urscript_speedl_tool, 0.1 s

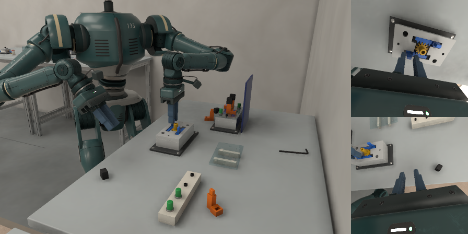R -191 321 789, 62 76 -19, -29 0 -96, 24. L -6 363 946, 0 100 0, -38 0 -93, 21. Base. Camera 438, 0 35 94, 100 -1 0

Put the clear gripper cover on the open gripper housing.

speedl(in_tool([0.000, 0.000, 0.000, 0.00, 0.00, 0.00]), a=5) # right
rq_move(200) # right
speedl(in_tool([0.018, -0.005, -0.065, 0.02, 0.09, 0.32]), a=5) # left
rq_move(206) # left
set_base([0.000, 0.000, 0.00])
